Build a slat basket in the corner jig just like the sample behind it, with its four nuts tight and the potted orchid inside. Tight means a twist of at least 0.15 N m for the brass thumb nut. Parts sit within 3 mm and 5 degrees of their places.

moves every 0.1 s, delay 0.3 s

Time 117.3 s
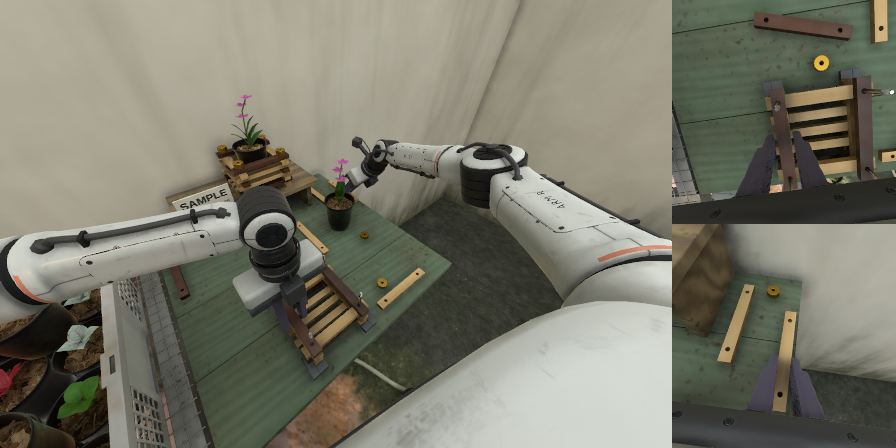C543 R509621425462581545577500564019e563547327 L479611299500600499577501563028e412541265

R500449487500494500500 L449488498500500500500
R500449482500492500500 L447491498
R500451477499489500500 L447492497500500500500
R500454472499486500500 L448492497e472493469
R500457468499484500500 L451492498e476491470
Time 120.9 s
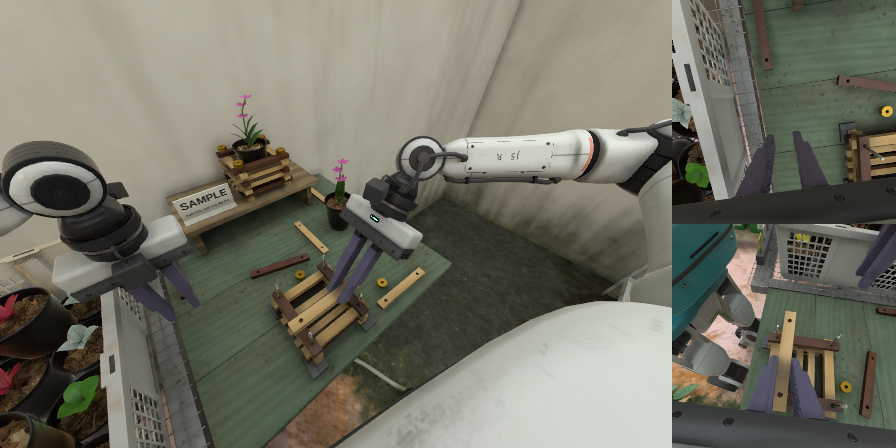C543 R501594302455581463437500578019e605532311 L431597297500600500577500563028e384533239

R501507499
R500507500
R500505500
R500503500
hold
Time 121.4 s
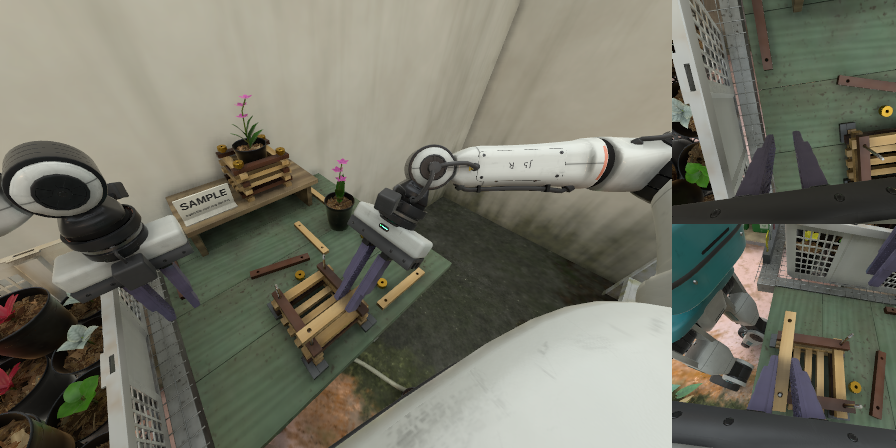C543 R504596299455581463436500577019e607533309 L431597297500600500577500563028e384533239

hold
hold
R500506500
R500512500
R500518500
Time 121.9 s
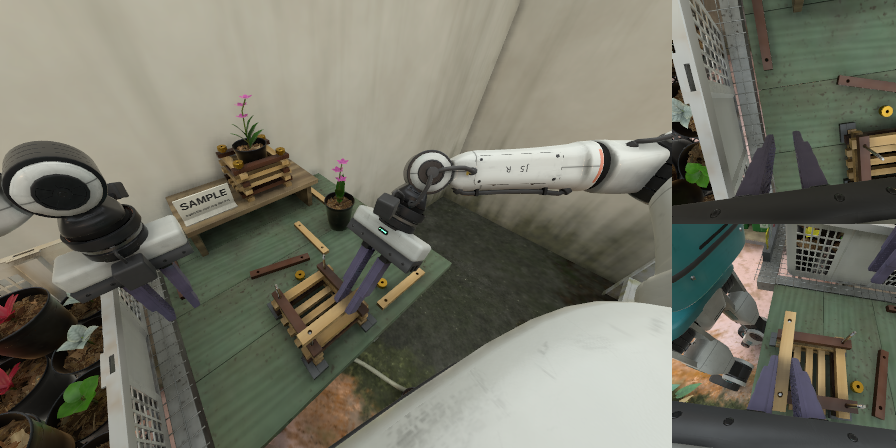C543 R504598299455581463436500577019e607534309 L431597297500600500577500563028e384533239

R501520500
R501517500
R500511500500500500514
R499505500500500500509
R500502500
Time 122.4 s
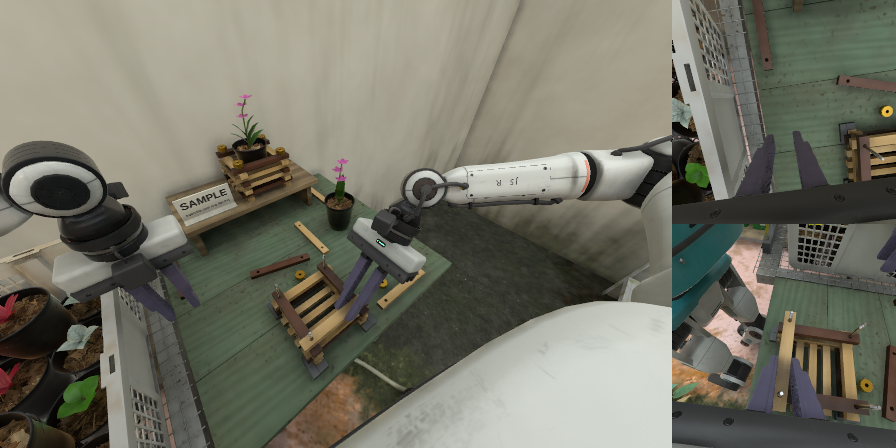C543 R504606299455581462436500577019e607536310 L431597297500600500577500563028e384533239

hold
hold
hold
hold
hold
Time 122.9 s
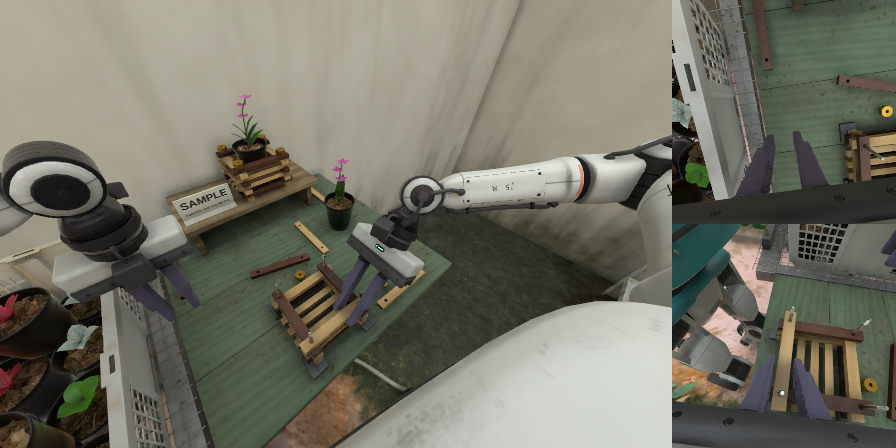C543 R504608299455581462436500577028e606537310 L431597297500600500577500563028e384533239

R500493500 L500491500
R500483500 L500480499
R500470500 L500465499
R500463500e502488497 L500453500
R500468500 L500447500
R500479500500500500500 L500449500
R500490500 L500461500e506475499
